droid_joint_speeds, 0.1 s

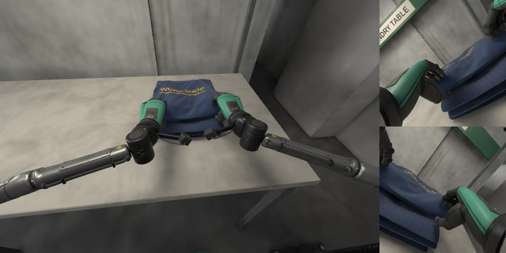R joints 51 58 -62 121 -12 -52 81, 589 -162 101, 64 5 -77, 76 8 64, 39, tips 15 20 124, 21 74 126, 4 74 125, -12 74 122, -28 77 110. L joints 63 39 -77 116 -15 -68 82, 578 39 98, 63 -7 -77, -77 8 -64, 40, tips 15 -19 124, 21 -74 126, 4 -74 125, -13 -75 121, -27 -77 110. Torso joints 211. Base. Head -6 36. Camera 158 -9 461, 70 -8 -71, -10 -99 2

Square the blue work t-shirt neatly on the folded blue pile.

[-0.01, -0.04, 0.00, -0.09, -0.04, 0.06, 0.02, 0.59, 0.000, 0.000, 0.000, 0.000, 0.000, 0.000, 0.000, 0.000, 0.000, 0.000, 0.000, 0.000, 0.000, 0.000, 0.000, -0.03, 0.00, -0.01, -0.06, -0.05, 0.05, 0.03, 0.59, 0.000, 0.000, 0.000, 0.000, 0.000, 0.000, 0.000, 0.000, 0.000, 0.000, 0.000, 0.000, 0.000, 0.000, 0.000, 0.000, 0.000, 0.000, 0.00, 0.00, 0.00]
